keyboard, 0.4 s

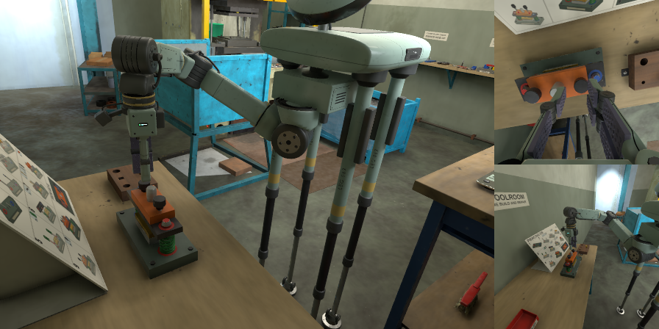R -206 350 647, 0 100 0, -40 0 92, 32. Base. Camera 523, 3 44 90, 100 -7 0

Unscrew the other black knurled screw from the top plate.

> a4 f17 w5 e49
